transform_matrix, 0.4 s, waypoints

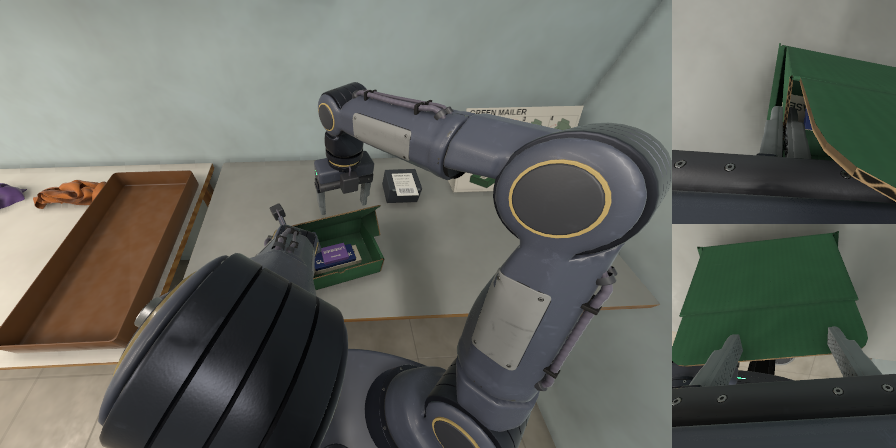R 445 -16 286, -1 -1 -100, 29 -96 1, 88. L 399 108 151, 49 15 -86, 37 -93 5, 2. Base. Head 0 52. Camera 48 0 721, 61 0 -79, 0 -100 0
right matrix: 0.957 0.289 -0.006 0.445 0.289 -0.957 -0.009 -0.016 -0.008 0.007 -1.000 0.286; gripper: 0.088
left matrix: 0.790 0.371 0.488 0.399 0.341 -0.927 0.152 0.108 0.509 0.046 -0.859 0.151; gripper: 0.002
base: 0.000 0.000 0.000
head: 0.001 0.909

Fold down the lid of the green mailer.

right matrix: 0.957 0.289 -0.001 0.440 0.289 -0.957 -0.008 -0.017 -0.004 0.007 -1.000 0.276
left matrix: 0.790 0.372 0.487 0.396 0.343 -0.927 0.151 0.110 0.508 0.048 -0.860 0.154; gripper: 0.026
head: 0.001 0.907
